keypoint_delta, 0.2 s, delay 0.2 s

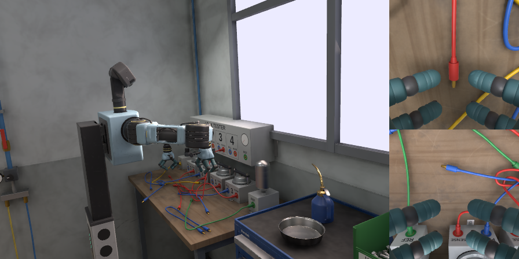R 25 474 1415, 0 100 -1, -44 0 90, 23, tips 18 -20 109, 19 20 109, -19 20 109, -19 -20 109. L -221 619 1977, 0 100 -1, -93 0 -36, 24, tips 19 20 109, 19 -20 109, -19 -20 109, -19 20 109. Base. Camera 674, -1 17 99, 100 7 0

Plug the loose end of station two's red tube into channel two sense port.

R501500499497501505501500497i500501500m500500500r500500500 L502511496500501500500500500t500500500i500500500m500500499r500500500 B500500500
